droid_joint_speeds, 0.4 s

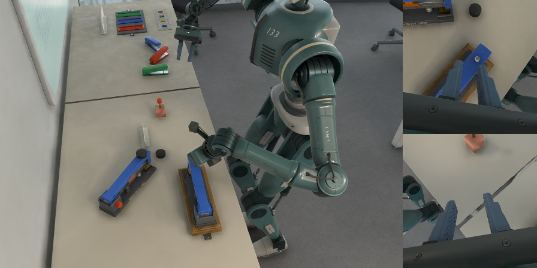R joints 64 100 -87 122 -66 41 -56, 347 -333 958, 31 53 -79, 86 -50 1, 39. L joints 3 55 -3 122 -101 76 -32, 402 247 958, 29 -53 -79, -87 -49 0, 21. Torso joints 445. Base. Camera 547 1079 1860, -14 -71 -69, -98 19 0

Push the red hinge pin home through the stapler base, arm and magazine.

[0.00, 0.00, 0.00, -0.01, 0.00, 0.00, 0.00, 0.64, 0.01, 0.00, -0.01, 0.00, 0.00, 0.00, 0.00, 0.81, 0.000, -0.028, -0.084, 0.003]
